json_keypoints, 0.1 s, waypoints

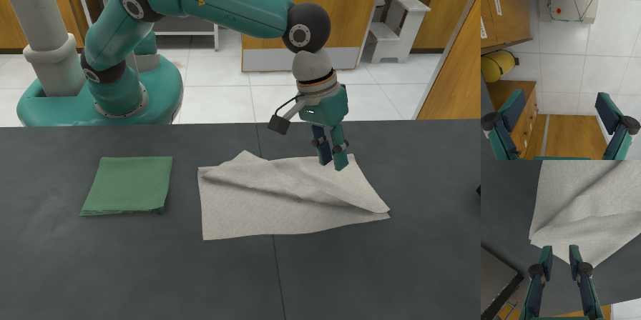R 567 -573 961, 32 -23 -92, -50 78 -37, 24. L 436 -53 1090, 0 0 -100, 0 100 0, 96. Camera 368 -983 1350, 5 73 -69, 100 -5 2
{"right": {"points": [528.9, -545.8, 1071.2, 578.4, -590.6, 969.0, 556.1, -555.8, 952.7]}, "left": {"points": [435.9, -53.3, 1209.7, 435.7, 4.6, 1089.7, 435.7, -111.4, 1089.8]}}

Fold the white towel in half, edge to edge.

{"right": {"points": [506.2, -531.8, 1073.6, 541.9, -570.6, 963.2, 521.0, -529.6, 952.2]}, "left": {"points": [435.5, -53.4, 1209.8, 435.5, 4.5, 1089.7, 435.4, -111.5, 1089.8]}}
